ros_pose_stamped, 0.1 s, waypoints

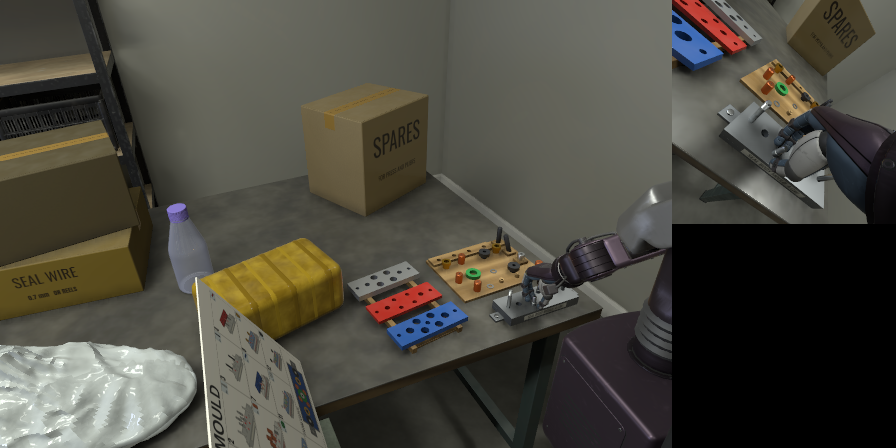R 448 -129 35, 5 -2 -100, 99 15 4, 17, tips 12 24 104, 20 54 105, 5 53 105, -8 34 53, -18 33 47. Base. Camera -256 405 741, 84 -14 -52, -20 -98 -7
pose: {position: {x: 0.4478, y: -0.1288, z: 0.0347}, orientation: {x: 0.652, y: 0.758, z: 0.008, w: 0.025}}
gripper: {position: 0.0167}
thumb: {thumb_x: 0.0122, thumb_y: 0.0241, thumb_z: 0.1040}
index: {index_x: 0.0201, index_y: 0.0535, index_z: 0.1054}
middle: {middle_x: 0.0051, middle_y: 0.0533, middle_z: 0.1049}
ring: {ring_x: -0.0081, ring_y: 0.0343, ring_z: 0.0527}
little: {little_x: -0.0179, little_y: 0.0331, little_z: 0.0465}
base: {forward: 0.0000, left: 0.0000, turn_left: 0.000}

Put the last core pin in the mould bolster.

pose: {position: {x: 0.4483, y: -0.1286, z: 0.0476}, orientation: {x: 0.651, y: 0.759, z: 0.005, w: 0.019}}
gripper: {position: 0.0155}
thumb: {thumb_x: 0.0122, thumb_y: 0.0252, thumb_z: 0.1051}
index: {index_x: 0.0196, index_y: 0.0531, index_z: 0.1057}
middle: {middle_x: 0.0053, middle_y: 0.0542, middle_z: 0.1047}
ring: {ring_x: -0.0081, ring_y: 0.0339, ring_z: 0.0553}
little: {little_x: -0.0174, little_y: 0.0323, little_z: 0.0478}
base: {forward: 0.0000, left: -0.0001, turn_left: -0.001}
